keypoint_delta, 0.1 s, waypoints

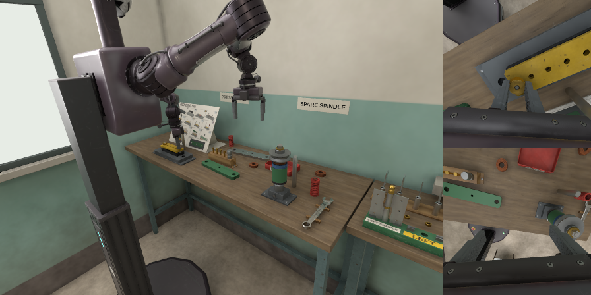R 95 243 928, 0 100 0, 87 0 -49, 110. L -295 477 1253, 0 100 0, -25 0 97, 25. Base. Camera 561, -3 37 93, 100 8 0

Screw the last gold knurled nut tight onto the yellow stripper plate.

R500500501501500498500500498 L500500500517499493481500511 B500500500
